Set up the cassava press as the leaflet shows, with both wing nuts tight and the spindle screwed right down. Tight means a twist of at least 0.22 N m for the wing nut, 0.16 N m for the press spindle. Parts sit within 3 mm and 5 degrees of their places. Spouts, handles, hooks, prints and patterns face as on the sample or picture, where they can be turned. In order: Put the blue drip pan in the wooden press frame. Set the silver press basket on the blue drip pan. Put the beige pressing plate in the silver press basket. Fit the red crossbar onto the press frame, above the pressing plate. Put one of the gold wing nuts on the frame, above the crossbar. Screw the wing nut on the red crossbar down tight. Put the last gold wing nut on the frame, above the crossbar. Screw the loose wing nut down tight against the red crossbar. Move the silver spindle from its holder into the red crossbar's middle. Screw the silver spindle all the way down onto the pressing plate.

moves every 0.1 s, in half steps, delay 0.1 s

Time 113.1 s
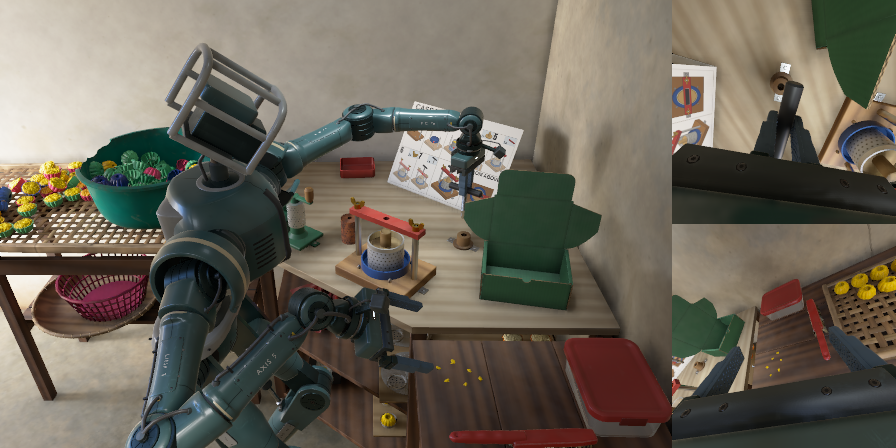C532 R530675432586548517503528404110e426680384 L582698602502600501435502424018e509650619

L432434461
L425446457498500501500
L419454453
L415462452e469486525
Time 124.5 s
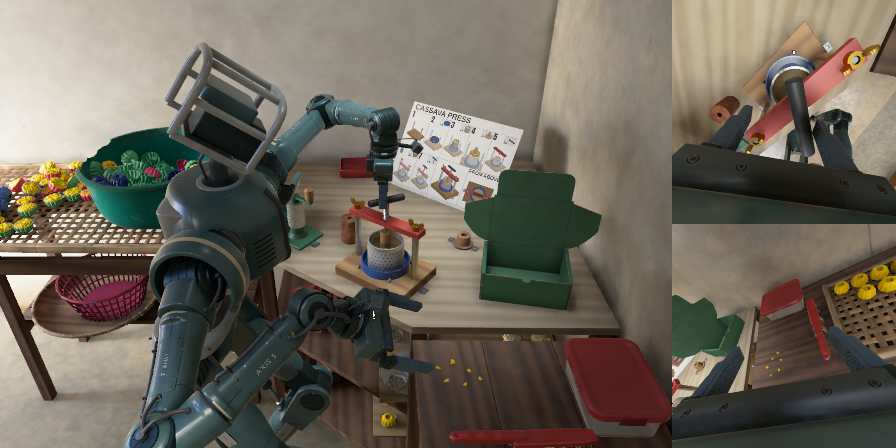C532 R530675432586548517503528404110e426679384 L522688577500600500489500401079e484650640

L511502476499498502464
L528504466
L530506467
L518504480e519482484
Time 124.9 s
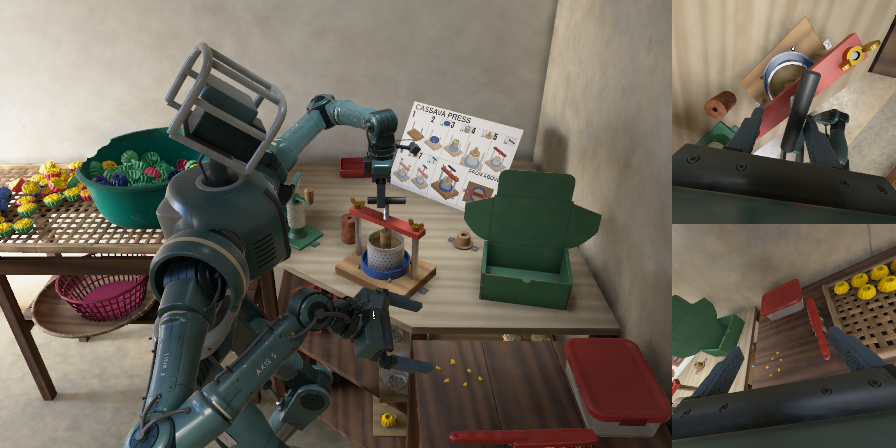C532 R529675432586548517503528404110e426679384 L522688575499600500492500400053e487649638

L506502493e506492493
Le501498498
L499500502500500500461
hold
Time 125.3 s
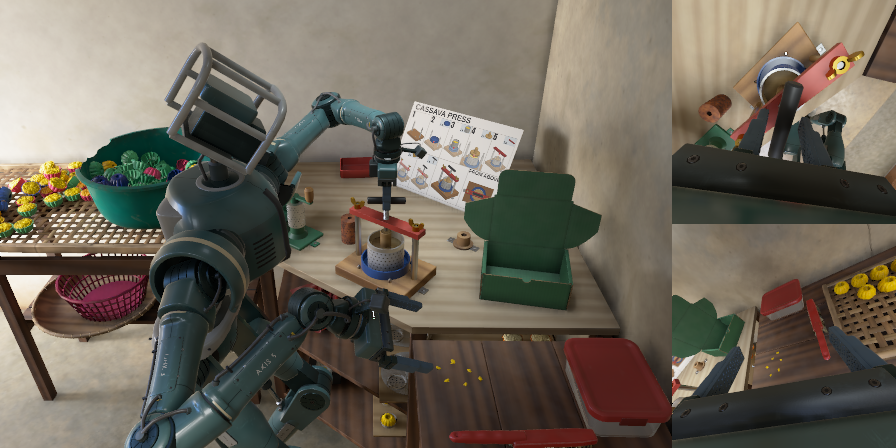C532 R529675432586548517503528404110e426679384 L525689571499600500492500400039e490647636

L500500500
hold
hold
hold
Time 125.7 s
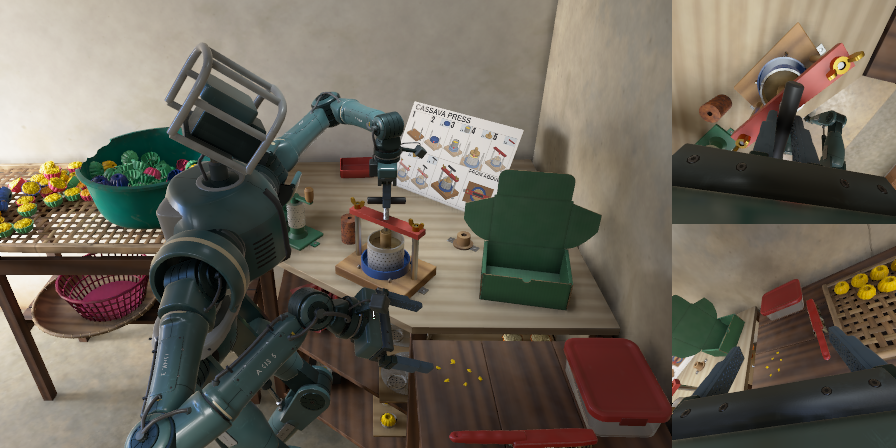C532 R529675432586548517503528404110e426680384 L525689572499600500492500400019e490647636

hold
hold
L500500500500538500500
L500500500500574500500
L500500500500578500500
